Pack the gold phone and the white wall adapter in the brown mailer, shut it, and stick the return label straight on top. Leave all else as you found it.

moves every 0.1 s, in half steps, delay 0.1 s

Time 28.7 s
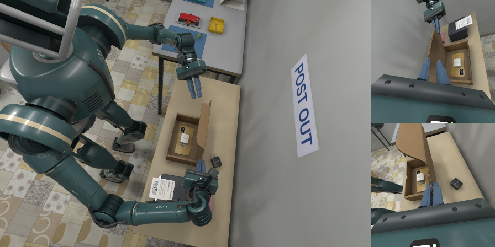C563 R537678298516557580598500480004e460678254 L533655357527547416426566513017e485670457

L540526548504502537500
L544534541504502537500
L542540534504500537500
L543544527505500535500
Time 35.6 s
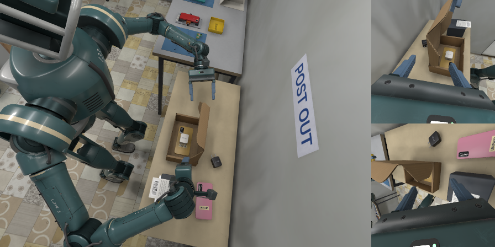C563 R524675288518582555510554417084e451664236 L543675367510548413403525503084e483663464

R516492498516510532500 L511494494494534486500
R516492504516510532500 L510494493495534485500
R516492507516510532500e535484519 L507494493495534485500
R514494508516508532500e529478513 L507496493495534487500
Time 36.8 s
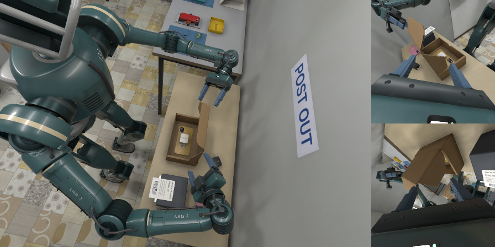C563 R533671295480552583446565446084e470657249 L546672361455541421444556561084e504664435

R501504534509504517500 L497500492498518493500
R499502524503502508500 L498500496498510496500
hold
hold
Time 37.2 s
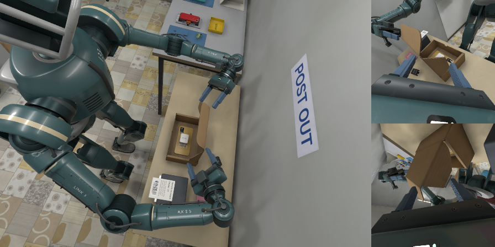C563 R533671301477543587435560453084e472660252 L545671359447542427457561567084e507661429

hold
R502504513 L491504489500498500500
R499504527500498500500 L482506478500496500500
R495498531 L479498475
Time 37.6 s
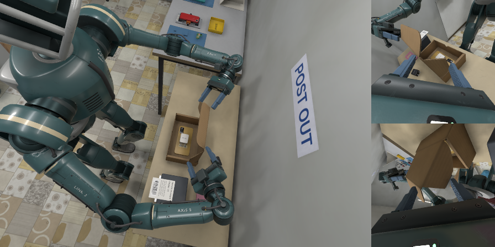C563 R533672303477543587436560453084e472660252 L544672358447542426456561566084e506662430

R494492527 L482490475
R497494527 L485490472
R502498527 L491496472
R508504524 L499504475
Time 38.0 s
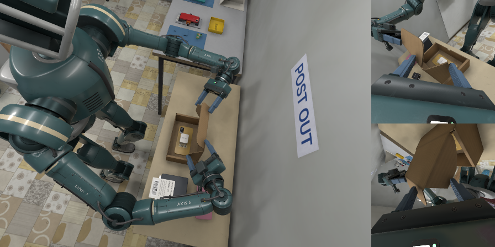C563 R532671309476543587436560453084e472661254 L540670352448543426456561566084e506664430

R512508519 L505508477
R510506512 L505508486
R504502504
hold
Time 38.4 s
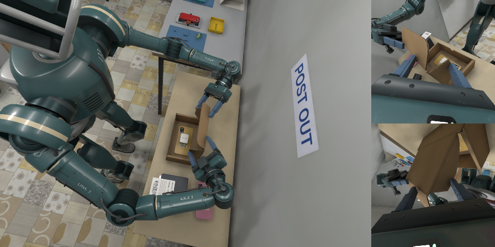C563 R534672313476543587436560452084e474661256 L541672348448543426456561566084e507664427

hold
hold
R489506503500500492500 L489506500500500492500
R476512505497500480500 L476512502497500480500
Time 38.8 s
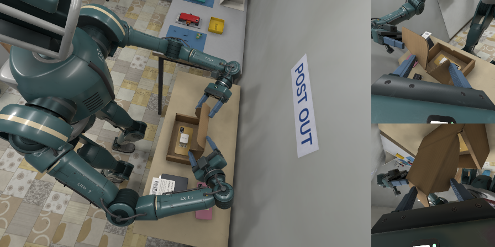C563 R534672313476543587436561452084e474661256 L541672348448543426456561566084e506664427

R469514504495500470500 L468516505494500472500
R468514505495500465500 L466518507493500466500
R468518505493500463500 L466520507493500463500
R468518505493500463500 L466520507495500462500
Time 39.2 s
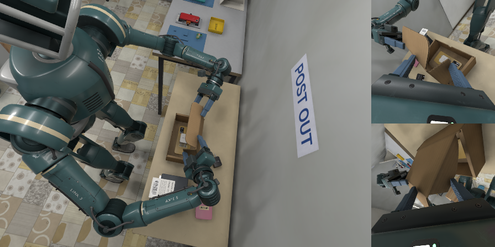C563 R527675314487551585452572450084e465666249 L534675349459550424471572563085e501668435

R469520507495500462500 L468522505495500462500
R472522506495500462500 L469524504493502463500
R473526505493500463500 L470526505493502463500
R475528504493498466500 L473528505493500463500
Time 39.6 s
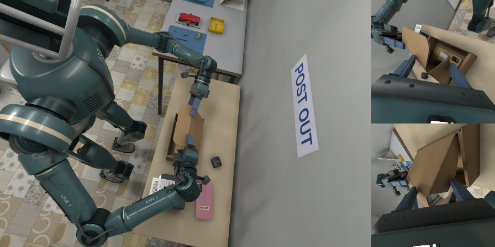C563 R521680315503557582474580446084e454671243 L527680350475556421493580559084e494672445

R475528501486498474500 L475528506502502469500
R475526501480498484500e476502488 L475526509513502477500
R474522498472500495500e496492493 L476522511526500486500
R477520495466500504500 L479520513535500492500
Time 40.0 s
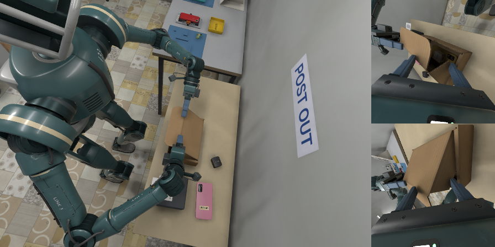C563 R515686315512565575489576436084e446673239 L522686352487565425511576564084e488673452

R481518493463500507500 L483520512537500493500
R481522493463500507500 L483522512538500495500
R480530495463500507500 L483532512538500495500
R479538496465500508500 L482540510535502495500
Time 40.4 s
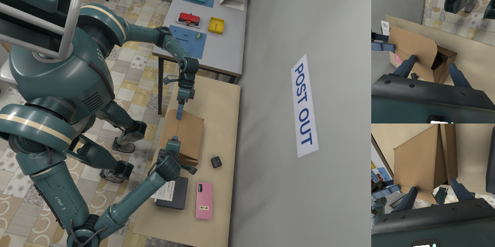C563 R510690314510584554486555418084e449669238 L518690355491584446514555583084e492669450

R482546499476500505500 L485546508523502497500
R487542502 L489542503510500498500
R499504501 L499508501
R513458498 L510464498
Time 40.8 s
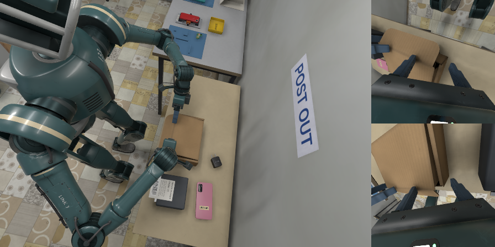C563 R507699314507591542484542411084e451669240 L515699356493591459515542589084e494669447

R528426496 L525432496
R542416493501502501462 L534418493500498500460
R560428488507510507500 L523416497496490502460
R575450488513518512500 L504420501490482505460
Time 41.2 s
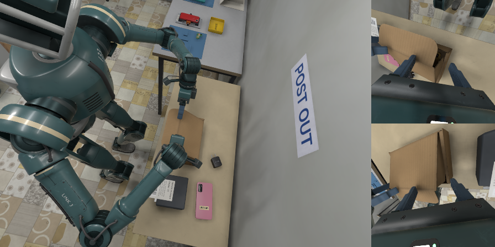C563 R514683313507590542483543411080e458663241 L520683355494591458514543589079e499664444

R585472489517524514500 L490424502487474505464
R589490490519526515500 L482428499485470505500
R589508496519528515500 L476430491485470505500
R588522503519528515500 L473432482483470506500
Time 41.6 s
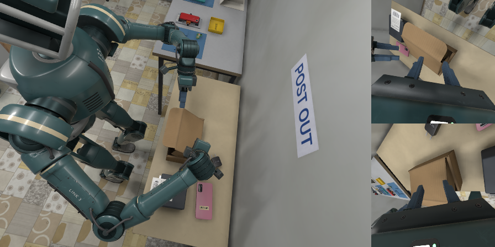C563 R533678310505585553462551423046e467660247 L518667355500586448495552586043e501659446

R582538509520528516500 L474438470483468506500
R574550515519530515500 L473448458485468505500
R554564524517530514500 L474462446485470505500
R536570531517528514500 L477478437483470506500
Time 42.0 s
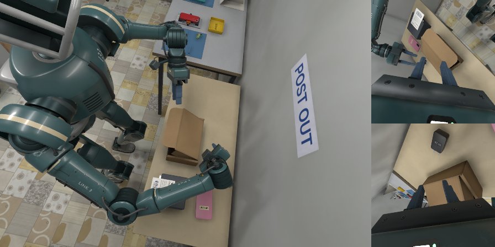C563 R550686313508577563441555441046e475661257 L512654348511579440473561575038e504655442

R516560529514522511500 L483498434483470506500
R503544523510516507500 L488516434483468506500
R499524513506508503500 L494532437483468506500
L500542445485470505500
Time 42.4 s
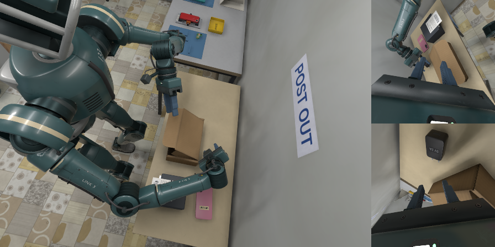C563 R553698319512571569429555456046e474667262 L508655333523572435454567558038e508657431

L506552456485470505500
L510554466485470505500
R499500499 L511546480487476505500
L510534490490484502500
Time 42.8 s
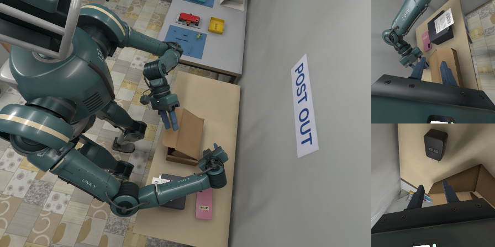C563 R553698319512571570429555456046e474668262 L510666324535566434441571539038e506667424

L507520496
L501506499500498500500
hold
hold
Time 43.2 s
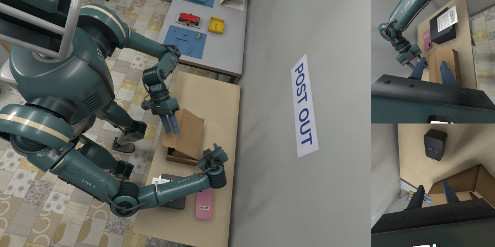C563 R553698319512571570429555456046e474668262 L511670323538564434438571534038e503671424

R492504503 L501510501
R485506505 L500520503
R483508506 L499522501
R486506506 L499520501
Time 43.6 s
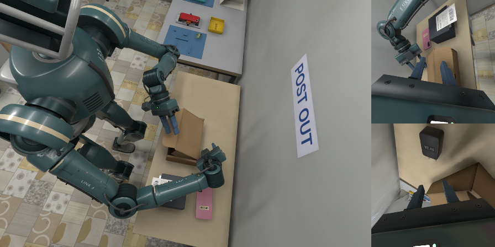C563 R551699319512571569429555456046e472669261 L511673323538564434438571534038e502672424

R492504503 L500526500
L503530500
L508530500
L516530498500498500500
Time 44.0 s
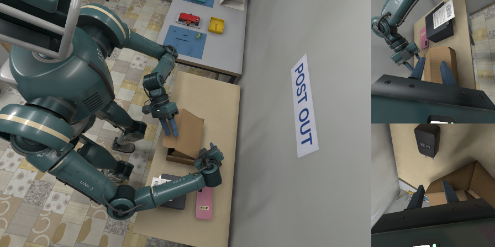C563 R549700320512571570429555456046e471670260 L511678323538564434439571534038e500675426

L521530498
R499500501 L524530495
L523530497
L517530497
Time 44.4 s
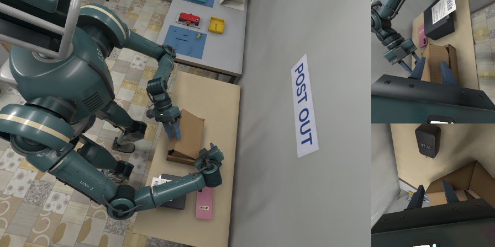C563 R549700320512571569429555456045e471670260 L514685323538565434438571533039e498677428

L508528500500500503500
L499526501502500507500
L494522503503498511500
L493518502503498514500
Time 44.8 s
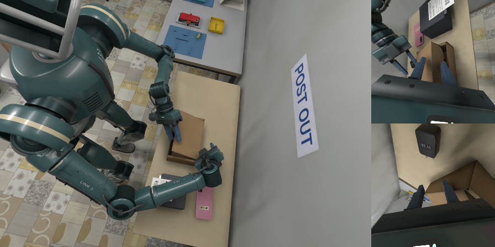C563 R549700320512571569429555456045e471670260 L515690323535567434435568534039e496678430

L496512502503500517500e500504494
L496506502503500520504
L499504501503500520500
L496502499505500518500
